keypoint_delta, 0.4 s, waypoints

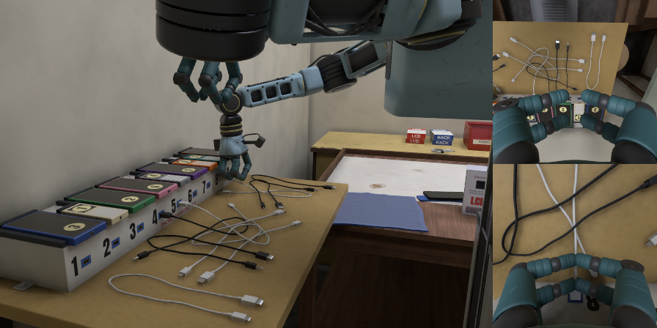R -28 326 1093, 9 100 0, -36 3 -93, 0, tips 19 -4 109, 19 6 109, -19 6 108, -19 -5 108. L -58 71 651, -7 100 2, -36 0 -93, 13, tips 19 15 109, 19 -15 109, -19 -15 109, -19 15 109. Base. Camera 1199, 0 24 97, 100 1 0

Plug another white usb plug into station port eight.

R499500500501499506497500496t500486500i500511499m500511500r500488500 L493510504489500442515501553t500531520i500466522m500466522r500534522 B500500500
